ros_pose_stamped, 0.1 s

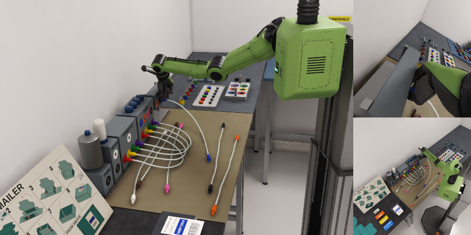R 524 -583 985, 14 12 -98, -40 -90 -17, 16, tips 14 34 123, 24 64 126, 5 65 125, -10 40 64. Base. Camera 503 1181 1720, -2 -90 -43, -100 5 -6
pose: {position: {x: 0.5244, y: -0.5828, z: 0.9845}, orientation: {x: -0.974, y: 0.208, z: -0.058, w: 0.074}}
gripper: {position: 0.0157}
thumb: {thumb_x: 0.0140, thumb_y: 0.0336, thumb_z: 0.1233}
index: {index_x: 0.0237, index_y: 0.0641, index_z: 0.1255}
middle: {middle_x: 0.0052, middle_y: 0.0645, middle_z: 0.1253}
ring: {ring_x: -0.0098, ring_y: 0.0401, ring_z: 0.0643}
base: {forward: 0.0000, left: 0.0000, turn_left: 0.000}

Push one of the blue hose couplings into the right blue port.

pose: {position: {x: 0.5224, y: -0.5852, z: 0.9843}, orientation: {x: -0.974, y: 0.208, z: -0.054, w: 0.074}}
gripper: {position: 0.0302}
thumb: {thumb_x: 0.0161, thumb_y: 0.0242, thumb_z: 0.1247}
index: {index_x: 0.0243, index_y: 0.0687, index_z: 0.1256}
middle: {middle_x: 0.0072, middle_y: 0.0705, middle_z: 0.1253}
ring: {ring_x: -0.0099, ring_y: 0.0401, ring_z: 0.0652}
base: {forward: 0.0002, left: 0.0000, turn_left: 0.001}
